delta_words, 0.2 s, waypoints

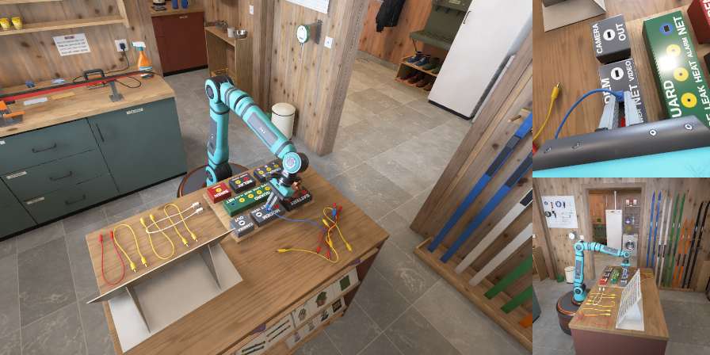R 53 903 811, -43 86 -29, -56 0 83, 12. Base. Camera 979, 3 67 74, 100 -4 0

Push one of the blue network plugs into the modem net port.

R right 0 tipaway 0 open 15 B500500500
